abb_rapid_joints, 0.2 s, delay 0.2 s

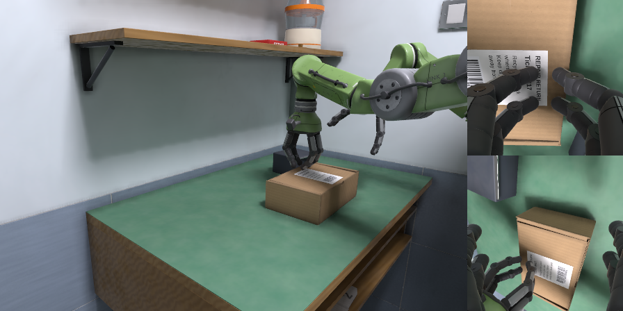R joints 0 -34 59 100 147 120 -46, 473 -164 176, 44 14 -89, -88 -11 -46, 126, tips 18 -74 147, 18 74 147, -18 74 146, -18 -74 146. L joints -24 16 45 42 133 129 -21, 556 -11 106, 0 0 -100, 100 4 0, 13, tips 18 14 147, 18 -15 147, -18 -14 147, -18 15 147. Torso joints 698. Base. Camera 97 794 366, 65 -72 -26, -74 -67 1
T_ROB_R: MoveAbsJ [-0.1,-34.4,58.7,100.0,146.6,120.4,-46.4], vmax, fine, tool0;
T_ROB_R: g_MoveTo 126.1;
T_ROB_R: Set_thumb [18.5,-74.2,146.8];
T_ROB_R: Set_index [18.4,74.4,146.8];
T_ROB_R: Set_middle [-18.4,74.2,146.2];
T_ROB_R: Set_ring [-18.4,-74.2,146.3];
T_ROB_L: MoveAbsJ [-23.8,16.3,44.9,42.2,133.2,129.4,-20.5], vmax, fine, tool0;
T_ROB_L: g_MoveTo 13.1;
T_ROB_L: Set_thumb [18.3,14.4,146.6];
T_ROB_L: Set_index [18.4,-14.7,147.0];
T_ROB_L: Set_middle [-18.4,-14.5,146.7];
T_ROB_L: Set_ring [-18.4,15.1,147.0];
Set_torso [698.4];
Set_base [0.0,0.0,0.0];

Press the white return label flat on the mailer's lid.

T_ROB_R: MoveAbsJ [-0.1,-34.2,58.6,99.8,146.7,120.3,-46.4], vmax, fine, tool0;
T_ROB_R: Set_thumb [18.5,-74.7,146.3];
T_ROB_R: Set_index [18.4,74.3,146.1];
T_ROB_R: Set_middle [-18.4,74.4,146.1];
T_ROB_R: Set_ring [-18.4,-74.4,146.1];
T_ROB_L: MoveAbsJ [-26.4,9.0,47.5,48.0,132.6,129.1,-18.4], vmax, fine, tool0;
T_ROB_L: g_MoveTo 12.9;
T_ROB_L: Set_thumb [18.3,14.9,147.1];
T_ROB_L: Set_index [18.4,-14.9,146.9];
T_ROB_L: Set_middle [-18.4,-14.8,147.0];
T_ROB_L: Set_ring [-18.4,15.0,147.1];
Set_base [0.1,0.1,0.0];
